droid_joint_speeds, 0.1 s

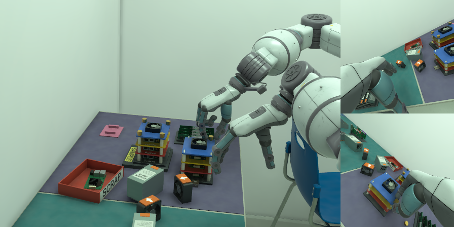R joints -26 100 51 127 56 -55 58, 645 -369 118, 4 0 -100, 100 1 4, 7, tips 21 38 153, 23 78 155, 9 54 93. L joints 119 29 -83 123 54 -97 90, 641 -49 179, 0 0 -100, -100 0 0, 119, tips 22 14 152, 30 -130 154, 6 -130 154. Torso joints 369. Camera 1000 915 695, -15 -92 -36, -99 15 5

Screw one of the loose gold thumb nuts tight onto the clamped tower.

[0.00, 0.00, 0.00, 0.00, 0.00, 0.00, 0.00, 0.99, 0.000, 0.040, 0.000, 0.011, -0.024, 0.008, 0.000, 0.000, 0.000, 0.00, 0.00, 0.00, 0.00, 0.00, 0.00, 0.00, 0.00, 0.000, 0.000, 0.000, 0.000, 0.000, 0.000, 0.000, 0.000, 0.000, 0.000]
